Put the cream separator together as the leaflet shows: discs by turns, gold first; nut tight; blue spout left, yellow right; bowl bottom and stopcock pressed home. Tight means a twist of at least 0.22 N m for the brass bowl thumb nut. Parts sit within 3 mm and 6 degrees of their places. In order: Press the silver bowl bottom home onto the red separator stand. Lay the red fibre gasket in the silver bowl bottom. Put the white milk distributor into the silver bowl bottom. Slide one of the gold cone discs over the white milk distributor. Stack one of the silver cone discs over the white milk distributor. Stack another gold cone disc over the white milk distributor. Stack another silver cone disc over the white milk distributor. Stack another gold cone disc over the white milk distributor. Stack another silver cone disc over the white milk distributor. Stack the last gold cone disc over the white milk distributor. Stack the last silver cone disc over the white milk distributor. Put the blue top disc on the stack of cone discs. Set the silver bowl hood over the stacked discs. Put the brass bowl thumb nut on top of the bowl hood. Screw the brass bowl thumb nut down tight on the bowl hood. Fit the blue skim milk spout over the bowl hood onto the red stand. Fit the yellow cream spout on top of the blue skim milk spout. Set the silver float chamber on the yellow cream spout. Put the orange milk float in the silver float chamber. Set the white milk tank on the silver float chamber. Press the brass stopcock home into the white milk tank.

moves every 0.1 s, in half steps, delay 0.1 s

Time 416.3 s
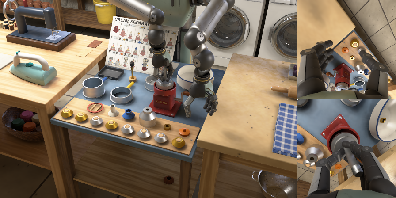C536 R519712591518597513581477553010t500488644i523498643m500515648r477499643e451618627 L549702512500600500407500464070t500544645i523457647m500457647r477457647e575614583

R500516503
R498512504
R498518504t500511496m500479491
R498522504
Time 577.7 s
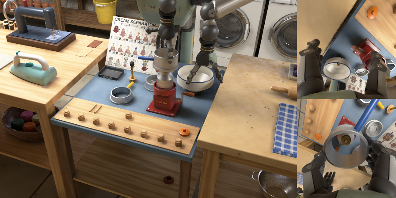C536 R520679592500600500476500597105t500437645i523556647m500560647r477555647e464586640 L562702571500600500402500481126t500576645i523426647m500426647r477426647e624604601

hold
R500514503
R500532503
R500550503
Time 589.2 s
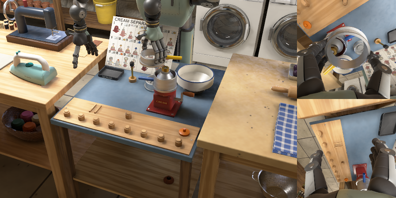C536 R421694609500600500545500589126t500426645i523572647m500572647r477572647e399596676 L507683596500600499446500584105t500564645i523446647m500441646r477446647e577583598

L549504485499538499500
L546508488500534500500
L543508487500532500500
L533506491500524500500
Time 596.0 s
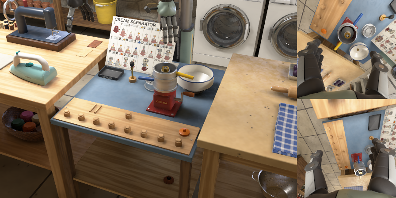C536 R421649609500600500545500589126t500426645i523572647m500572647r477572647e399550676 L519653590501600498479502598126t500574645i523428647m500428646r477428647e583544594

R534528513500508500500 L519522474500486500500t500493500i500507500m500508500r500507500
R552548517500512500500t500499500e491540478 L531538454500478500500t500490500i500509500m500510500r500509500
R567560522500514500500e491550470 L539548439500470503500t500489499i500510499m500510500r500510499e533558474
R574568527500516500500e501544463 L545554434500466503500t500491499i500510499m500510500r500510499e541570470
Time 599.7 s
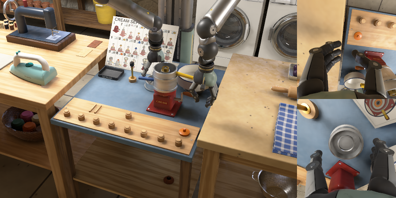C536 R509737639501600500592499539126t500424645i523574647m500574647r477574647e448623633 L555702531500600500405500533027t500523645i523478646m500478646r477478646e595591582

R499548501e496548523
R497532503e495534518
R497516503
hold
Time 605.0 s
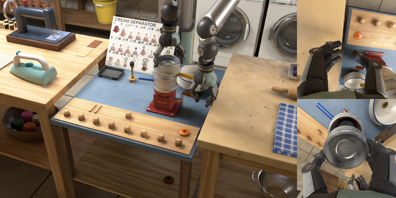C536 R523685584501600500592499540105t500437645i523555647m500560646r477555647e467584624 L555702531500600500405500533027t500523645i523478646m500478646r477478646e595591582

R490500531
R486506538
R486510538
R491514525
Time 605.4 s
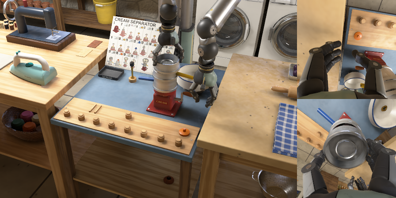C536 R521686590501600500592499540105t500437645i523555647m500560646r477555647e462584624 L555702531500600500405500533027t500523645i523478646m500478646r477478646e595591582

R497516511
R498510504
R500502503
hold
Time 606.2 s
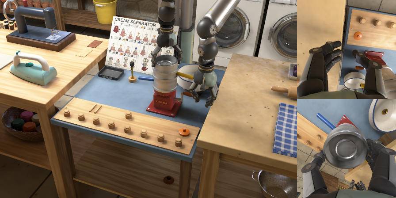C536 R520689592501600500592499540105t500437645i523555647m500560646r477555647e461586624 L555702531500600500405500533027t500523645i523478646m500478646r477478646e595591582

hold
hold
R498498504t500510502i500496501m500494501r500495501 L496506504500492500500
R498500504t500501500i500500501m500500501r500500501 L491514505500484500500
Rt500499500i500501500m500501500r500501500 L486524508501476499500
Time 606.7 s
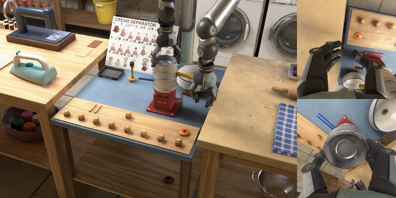C536 R520689592501600500592499540107t500436645i523556647m500561647r477556647e461586624 L554704531500600500404500527027t500523645i523478646m500478646r477478646e594593582

L483530511500470497500
Rt500499500i500501500m500501500r500501500 L481534512500466497500
Rt500499500i500501500r500501500 L480536511500464497500
Rt500496500i500505500m500504500r500505500 L480538511501464499500
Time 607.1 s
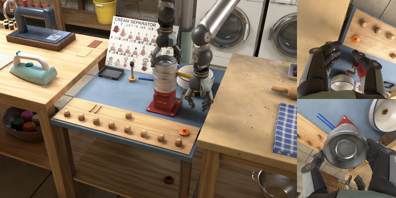C536 R520689592501600500592499540110t500434645i523558647m500562646r477558647e461586624 L550711533502600501400501502027t500523645i523478646m500478646r477478646e589599581

R500496503t500493500i500509500m500507500r500510500 L480538511499464499500
R500480503t500492500i500512500m500509500r500512500 L481536512499464499500
R497462506i500510499m500507500r500510499 L480536511500464497500
R485456522501494499500t500498500m500503500 L480536511500464497500
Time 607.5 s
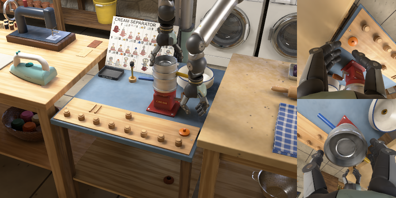C536 R520685592500600500592500540126t500426645i523570647m500572646r477570647e460583624 L546720534502600502403503475027t500523645i523478646m500478646r477478646e584607582

R472462543503488497500i500502500r500502500 L478536512499464499500
R455486563504482499500 L481536512499464499500
R446510577504476499500e436494513 L480536511500466497500
R443526583504474496500e436504516 L481534509499468496500
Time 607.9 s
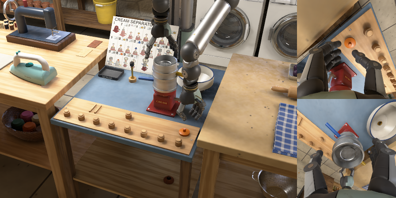C536 R511682604501600503586497551126t500426645i523572647m500573646r477573646e448580627 L542729536503600503413504450027t500523645i523478646m500478646r477478646e577615583

R443532583504474496500 L483532511497468497500
R445538581504476496500 L487524509499476499500
R448542579503476497500 L491514508500484500500
R449546577503476497500 L496504504
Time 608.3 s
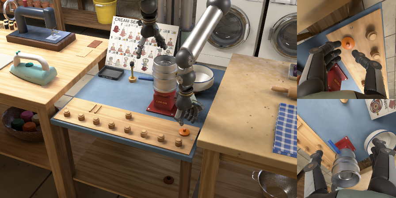C536 R500690621504600506574494567126t500426645i523572647m500573646r477572647e434583631 L539735537504600504424505435027t500523645i523478646m500478646r477478646e572620585

R449550575506476497500
R451552573504478496500
R451556570503478497500e457530521
R452556569503478497500
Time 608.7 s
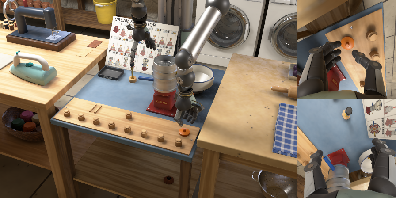C536 R489702637505599509561490578126t500426645i523572647m500573646r477572647e424591636 L539735537504600504425505434027t500523645i523478646m500478646r477478646e571621586

R454554568503480497500
R458552566502480496500e450552538
R460548559502482496500e446560548
R469538548503486497500e456554544
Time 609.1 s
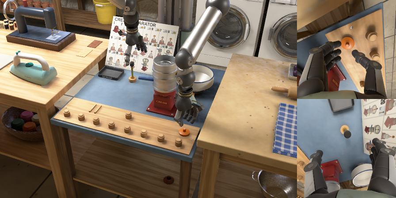C536 R479714650506599512548487586126t500426645i523572647m500573646r477572647e414601644 L539735537504600504425505434027t500523645i523478646m500478646r477478646e571620586

R479524530501490499500e469540534
R490510515e482524522
Re491506508
hold
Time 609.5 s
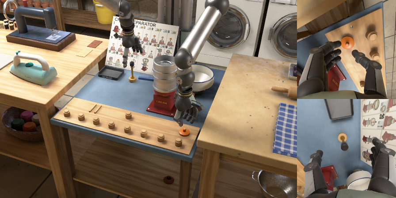C536 R476717654506599512544486589126t500426645i523572647m500573646r477572647e409607649 L538735537504600504425505434027t500523645i523478646m500478646r477478646e571620586

hold
hold
hold
L501522501
L503546500
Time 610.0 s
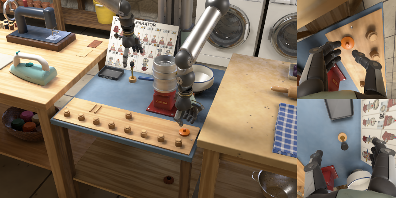C536 R476717654506599513545486588126t500426645i523572647m500573646r477572647e409607648 L539735537503600504425505434027t500523645i523478646m500478646r477478646e569622586

L501548501
L500534503
L500516503
hold
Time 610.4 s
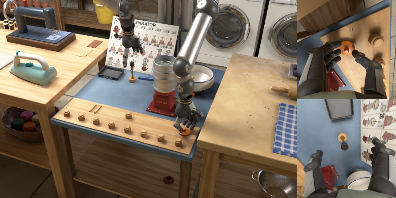C536 R476717654506599513545486588126t500426645i523572647m500573646r477572647e409607648 L539745537504600504425505435027t500523645i523478646m500478646r477478646e559630592

hold
L503496506
hold
hold
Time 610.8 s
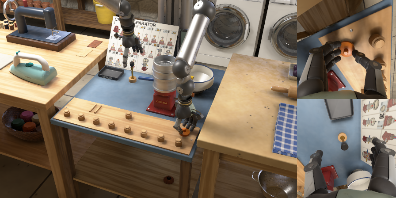C536 R477717654506599513545486588126t500426645i523572647m500573646r477572647e409607648 L539745536504600504425505435027t500523645i523478646m500478646r477478646e559630592

L501494507
L503494509
hold
L503496506
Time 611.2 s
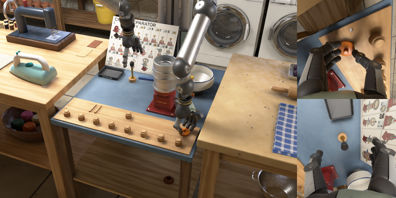C536 R476717654506599513545486588126t500426645i523572647m500573646r477572647e409607648 L539745537504600504425505434027t500523645i523478646m500478646r477478646e561629591

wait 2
Lt500497500i500503500m500502500r500503500
Lt500496500i500504500m500504500r500504500
Lt500496500r500504500
Lt500496500i500504500m500504500r500504500
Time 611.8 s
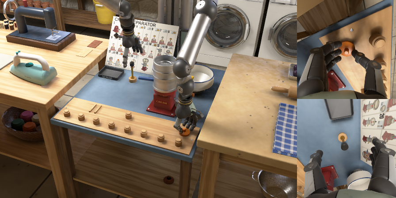C536 R476717654506599513545486588126t500426645i523572647m500573646r477572647e409607648 L539745537504600504425505434023t500521645i523481646m500481646r477481646e561629591

Lt500496500i500504500m500504500r500504500
Lt500496500i500504500m500504500r500504500
Lt500496500i500504500m500504500r500504500
Lt500496500i500504500m500504500r500504500
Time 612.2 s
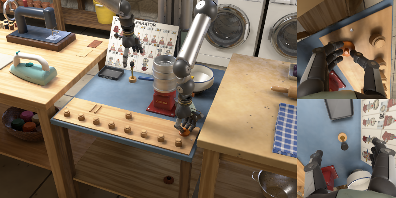C536 R476717654506599513545486588126t500426645i523572647m500573646r477572647e409607648 L539745537504600504425505434014t500517645i523485646m500485646r477485646e561629591

Lt500496500i500504500m500504500r500504500
Lt500501500i500504500m500499500r500504500
Li500504500r500504500
Li500504500r500504500
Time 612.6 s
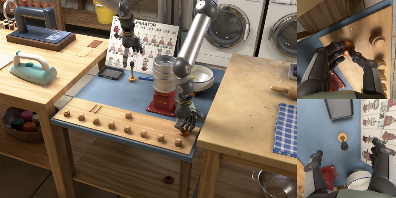C536 R476717654506599513545486588126t500426645i523572647m500573646r477572647e409607648 L539745537504600504425505435012t500516645i523490646m500486647r477490646e561629591

Li500504500r500504500
Li500504500r500504500
Lt500497499i500500499m500501500r500500499
Lt500494498i500501499m500503499r500501499
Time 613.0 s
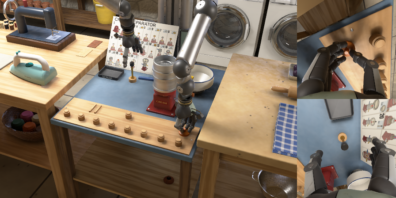C536 R476717654506599513545486588126t500426645i523572647m500573646r477572647e409607648 L539745537504600504425505435014t500516645i523494646m500485647r477494646e561629591

Lt500497500i500502500m500503500r500501500
Lt500500501i500499501m500501500r500499501
Lt500498499i500501500m500503499r500501500
Lt500494497i500502499m500504498r500502499
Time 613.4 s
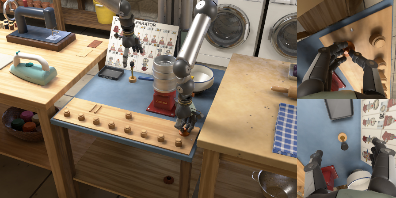C536 R476717654506599513545486588126t500426645i523572647m500573646r477572647e409607648 L539745537504600504425505435012t500515645i523494646m500485647r477494646e561629591

Lt500493497r500503499
Lt500493497i500503499m500506498r500503499
Lt500494498
hold
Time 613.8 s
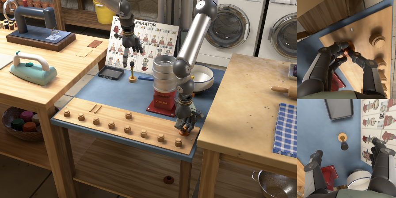C536 R476717654506599513545486588126t500426645i523572647m500573646r477572647e409607648 L539745537504600504425505434010t500512644i523497645m500485646r477497645e561629591

Lm500507498
L503486506
L503468506m500508498
L501440510
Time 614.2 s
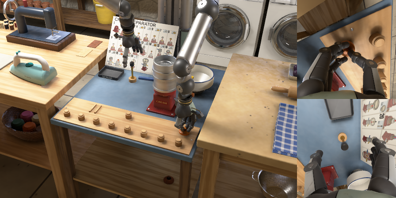C536 R476717654506599513545486588126t500426645i523572647m500573646r477572647e409607648 L539742537504600503425505434010t500512644i523498645m500485647r477498645e565626589

L495416518
L490400528
L486400541
L483400549
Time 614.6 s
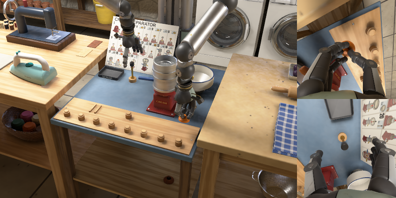C536 R477717654506599513545486588126t500426645i523572647m500573646r477572647e409607648 L537723542504600503425505434009t500512644i523498645m500485647r477498645e582613583

L481400553
L480402552
L480404552e514432492
L480404552e502414490
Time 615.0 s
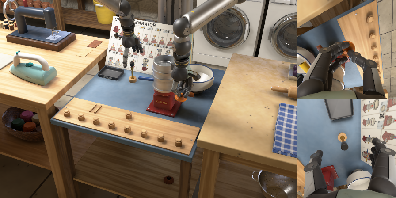C536 R477717654506599513545486588126t500426645i523572647m500573646r477572647e409607648 L533701553503600503425504434009t500512644i523498645m500485647r477498645e591600582

Re500498500 L480404552e496408496
L478406556e494408500
L478412561t500496499m500509497r500501500e488410505
L475424573e487430507
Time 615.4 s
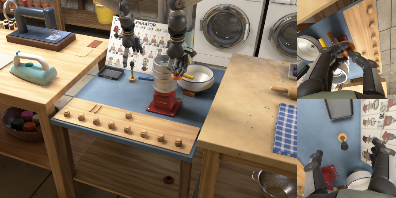C536 R476717654506599513545486588126t500426645i523572647m500573646r477572647e409607648 L529681565504600503425505434010t500512644i523498645m500485647r477498645e591580582

L469440584e477438508
L466464589e470462503
L465492592e463488499
L472514578e468510495
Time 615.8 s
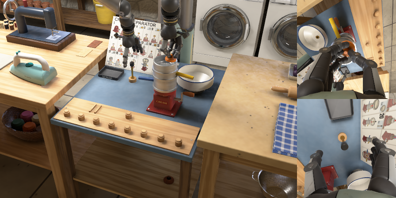C536 R476717654506599513545486588126t500426645i523572647m500573646r477572647e409607648 L522673584504600503425505434010t500512644i523498645m500485647r477499645e586571583

L480518554
L489514532
hold
hold
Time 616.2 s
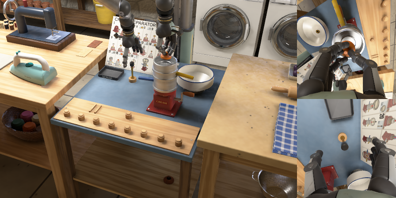C536 R476717654506599513545486588126t500426645i523572647m500573646r477572647e409607648 L519676592504600504425506434010t500512644i523498645m500485647r477499645e582573582

hold
hold
hold
L500500500
L499502499
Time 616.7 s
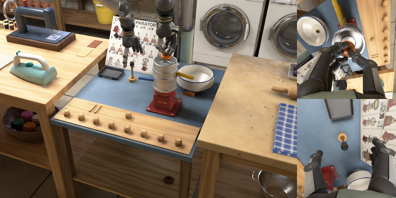C536 R476717654506599513545486588126t500426645i523572647m500573646r477572647e409607648 L519676591504600504425506434010t500512644i523498645m500485647r477499645e582573582

hold
hold
Rt500502500m500499500r500499500 L500500500503500494500
Rt500505500i500496500m500495500r500496500 L499506499507500490500
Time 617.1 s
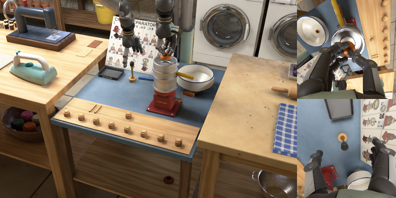C536 R477717654506599513545486588126t500427645i523572647m500572646r477572647e409607648 L519677591505600505425507435010t500512644i523498645m500485647r477499645e581573582

Rt500508500i500493500m500492500r500492500 L496524498509500492500
Rt500510500i500490500m500490500r500490500 L497540500506500495500
Rt500510500i500490500m500490500r500490500 L499540501502500496500
Rt500508500i500490500m500490500r500490500 L501528501i500501500m500510496
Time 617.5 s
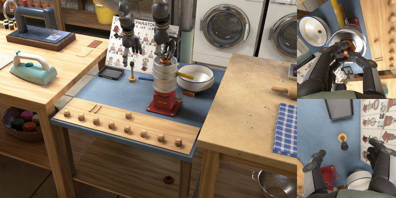C536 R476717654506599513545486588106t500437645i523561647m500561647r477561647e409607648 L518684590511599509425514435010t500512644i523498645m500485647r477499645e576578581

Rt500506500i500490500m500489500r500490500 L501514501500500500500
Rt500506500i500489500m500489500r500489500
Rt500506500i500489500m500489500r500489500
Rt500507500i500489500m500489500r500489500
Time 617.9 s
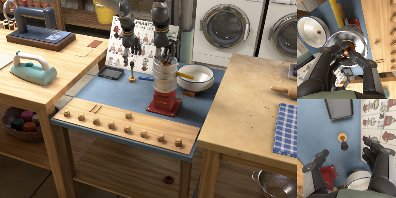C536 R476717654506599513545486588086t500444645i523548647m500548647r477548647e409607648 L518686590511599510425514435009t500513644i523499645m500486647r477499645e575579581

Rt500508500i500489500m500489500r500488500
Rt500509500i500489500m500488500r500488500
R501500501t500510500i500489500m500488500r500488500
R503500500t500510500i500489500m500488500r500489500
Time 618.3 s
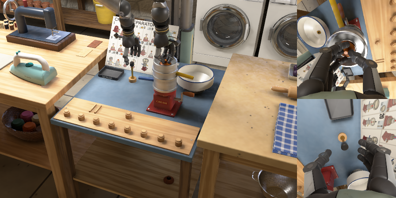C536 R476717654506599513545486588064t500453645i523535647m500534647r477534647e409607648 L518686590511599510425514435009t500513644i523499645m500486647r477499645e575579581

Rt500510500i500494500m500495500r500495500
Rt500510500i500494500m500496500r500495500
Rt500511500
Rt500511500m500498500
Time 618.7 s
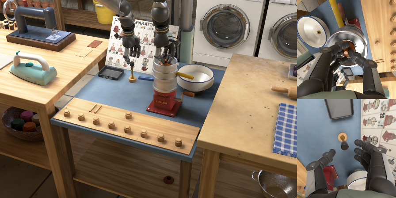C536 R477717654506599513545486588046t500464645i523527647m500527647r477527647e410607648 L518686590511599510425514435009t500513644i523499645m500486647r477499645e575579581

Rt500504499i500496499m500496499r500497499
Ri500499500m500499500r500499500 Lt500496499m500507498
Rt500503500 L500500503t500499500m500502500
Rt500507499i500498500m500498500r500498500 L500502503t500501500m500499500
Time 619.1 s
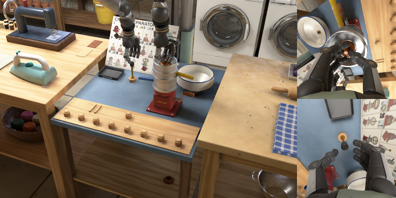C536 R477717654506599513545486588039t500469645i523525647m500525646r477525647e410607648 L518686590511599510425514435010t500513645i523499645m500485647r477499645e575579581

Rt500513497i500494498m500494498r500494498 Li500499500r500499500
Rt500501500i500501500m500501500r500501500 Li500498500m500499499r500498500
Lt500501500
Lt500504500i500496500m500497500r500496500
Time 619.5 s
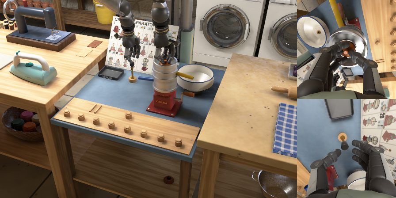C536 R477717654506599513545486588032t500475644i523524647m500524646r477524646e410607648 L518686590511599510425514435013t500514645i523497645m500484647r477497645e575580581

Lt500509500i500489501m500494500r500489501
Lt500514500i500483501m500491500r500483501
Lt500518500i500482502m500490500r500482502
L501494501t500516500i500487501m500494500r500487501
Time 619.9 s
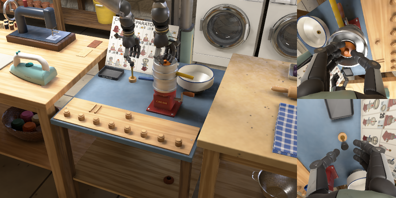C536 R477717654506599513545486588036t500473645i523526647m500526646r477526647e410607648 L518686590511599510425514435033t500526645i523482646m500475647r477482646e575580581

L501478501t500504500m500498500
L506460503501496501500t500497500m500501500
L521448511504488502500t500494500m500502500
L538444517507478502500
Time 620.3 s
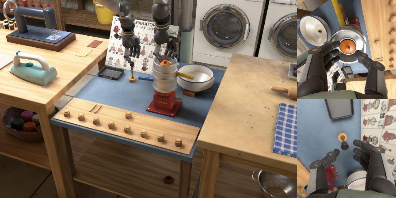C536 R477717654506599513545486588036t500473645i523526647m500526646r477526647e410607648 L520679591510599511428515432038t500529645i523475647m500474647r477475647e579576581

L547454522511472500500e563472509
L553468522514468501500e562470514
L553484522514468501500e565486514
L550498522514468501500
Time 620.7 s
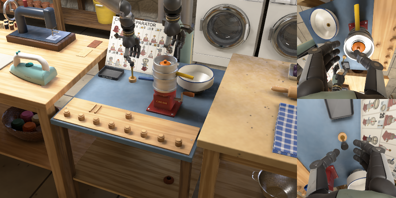C536 R477717654506599513545486588036t500473645i523526647m500526646r477526647e410607648 L531672595505598522445521419035t500527645i523475647m500475647r477475647e594571584

L552514523514468498500
L553528522514470498500
L553544522516470496500
L553558525516470496500
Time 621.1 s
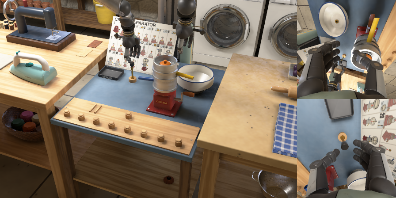C536 R477717654506599513545486588036t500473645i523526647m500526646r477526647e410607648 L542678600500594533466531411035t500527645i523475647m500475647r477475647e608578587

L552572523514470495500
L550584522516470494500
L547590522516472494500
L547590522514474492500
